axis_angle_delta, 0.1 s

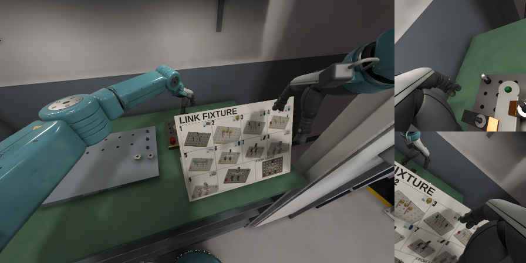R 405 -208 297, 0 0 -100, 100 0 0, 96, tips 15 -12 123, 21 106 124, 4 106 125. L 701 65 118, 0 0 -100, -93 38 0, 96, tips 16 12 123, 23 -106 124, 7 -106 125. Base. Camera 154 2 496, 72 2 -69, 3 -100 0

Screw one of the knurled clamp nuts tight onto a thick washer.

left position: -0.6 1.2 0.2; rotation: 0.00 0.00 -1.00 0.7; gripper: 8.7; thumb: -0.1 -1.0 0.1; index: 0.0 1.1 0.1; middle: 0.0 1.0 0.0
base: 0.0 0.0 0.0
